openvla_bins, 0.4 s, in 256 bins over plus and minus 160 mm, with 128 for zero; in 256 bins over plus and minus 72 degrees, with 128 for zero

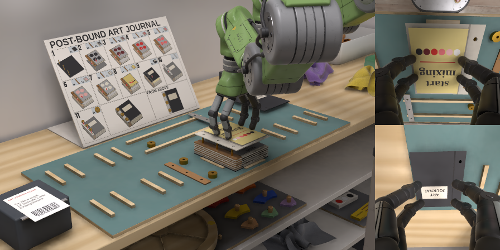R 225 -136 1738, 2 93 38, -74 27 -62, 48, tips 18 -32 147, 18 31 147, -18 31 147, -18 -31 147. L 117 6 1410, 2 92 38, -74 27 -61, 67, tips 18 40 147, 18 -43 147, -18 -42 147, -18 43 147. Base. Camera 626, -2 -92 -38

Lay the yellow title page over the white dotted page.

128 128 128 128 128 128 204 128 112 128 128 144 128 128 144 128 128 112 128 127 131 128 128 128 128 105 128 128 128 128 128 128 128 128 128 128 128 128 128 128 128
